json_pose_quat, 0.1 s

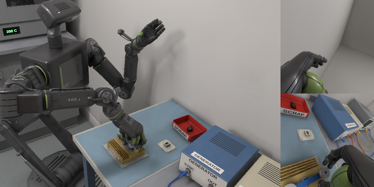R 531 -197 72, 0 0 -100, 98 20 0, 33, tips 15 22 124, 24 71 126, 7 71 125, -10 40 66, -21 39 60. L 418 143 393, 44 -83 33, -48 -53 -70, 96, tips 15 12 123, 21 -106 124, 4 -106 125, -13 -107 122, -28 -104 102. Base. Camera 861 -874 756, -35 78 -52, 90 44 5
{"right": {"position": [0.531, -0.197, 0.072], "rotation": [0.000, -0.633, -0.774, 0.001], "gripper": 0.033, "thumb": [0.015, 0.022, 0.124], "index": [0.024, 0.071, 0.126], "middle": [0.007, 0.071, 0.125], "ring": [-0.010, 0.040, 0.066], "little": [-0.021, 0.039, 0.060]}, "left": {"position": [0.418, 0.143, 0.393], "rotation": [0.103, 0.336, -0.474, 0.808], "gripper": 0.096, "thumb": [0.015, 0.012, 0.123], "index": [0.021, -0.106, 0.124], "middle": [0.004, -0.106, 0.125], "ring": [-0.013, -0.107, 0.122], "little": [-0.028, -0.104, 0.102]}, "base": [0.000, 0.000, 0.000]}

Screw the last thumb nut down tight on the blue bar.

{"right": {"position": [0.532, -0.198, 0.072], "rotation": [0.003, -0.489, -0.872, -0.002], "gripper": 0.034, "index": [0.024, 0.072, 0.125], "ring": [-0.010, 0.041, 0.065]}}
